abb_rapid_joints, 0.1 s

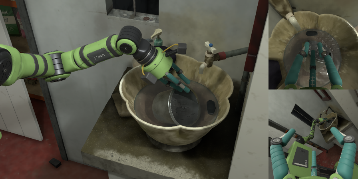R joints 48 35 1 112 -60 82 -4, 409 -119 512, 2 100 -7, 94 -5 -32, 102. L joints -6 50 31 111 -134 77 36, 475 527 207, 68 18 -72, 53 -80 30, 29. Torso joints 821. Camera 643 -263 912, -29 69 -67, 93 35 -4
T_ROB_R: MoveAbsJ [47.9,34.6,1.3,111.8,-59.9,81.9,-3.7], vmax, fine, tool0;
T_ROB_R: g_MoveTo 101.9;
T_ROB_L: MoveAbsJ [-6.4,49.7,31.0,111.2,-133.8,77.0,36.2], vmax, fine, tool0;
T_ROB_L: g_MoveTo 28.5;
Set_torso [820.8];

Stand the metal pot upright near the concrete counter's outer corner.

T_ROB_R: MoveAbsJ [48.0,34.6,1.2,111.8,-60.0,81.9,-3.7], vmax, fine, tool0;
T_ROB_R: g_MoveTo 102.0;
T_ROB_L: MoveAbsJ [-10.8,47.5,36.4,114.4,-133.3,79.9,37.6], vmax, fine, tool0;
T_ROB_L: g_MoveTo 32.5;
